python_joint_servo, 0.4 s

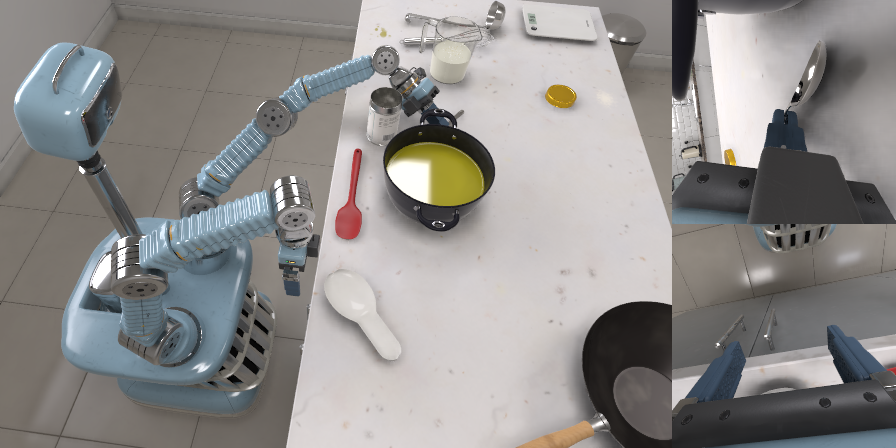R joints -69 19 -50 66 -4 108 18, 413 -112 927, 0 0 -100, 0 100 0, 94. L joints 21 35 28 32 -4 67 -129, 714 367 922, 75 -36 -56, -52 22 -83, 3. Torso joints 243. Camera 537 -614 1817, -5 57 -82, 99 12 2
right.servo_j([-1.204, 0.335, -0.876, 1.160, -0.078, 1.881, 0.323])
right.gripper.move(0.094)
left.servo_j([0.371, 0.615, 0.483, 0.555, -0.063, 1.177, -2.245])
left.gripper.move(0.003)
torso.move(0.243)

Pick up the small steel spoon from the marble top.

right.servo_j([-1.208, 0.329, -0.871, 1.153, -0.082, 1.880, 0.311])
left.servo_j([0.386, 0.605, 0.492, 0.565, -0.052, 1.163, -2.253])
left.gripper.move(0.000)
